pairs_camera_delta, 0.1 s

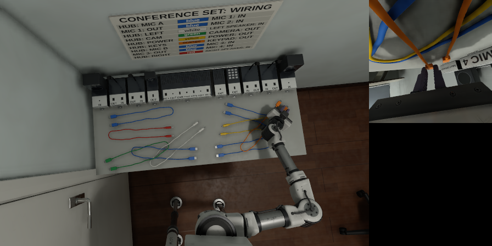R 516 -70 1311, 56 -51 66, -73 -68 9, 16. Base. Camera 1319, 0 -13 -99

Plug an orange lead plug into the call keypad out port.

position x=-5 y=-3 z=-40 rotation rx=+0.0 ry=-0.9 rz=-2.9 grip=-16 | base forward=+0 left=+0 turn_left=+0.0
